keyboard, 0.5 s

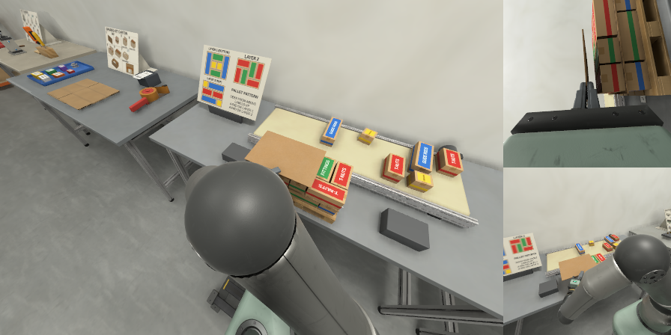R 82 445 344, 91 0 42, 0 100 0, 2. Base. Camera 550, 0 78 63, 100 0 0

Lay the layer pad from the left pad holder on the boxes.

> d83 f1 s55 x2
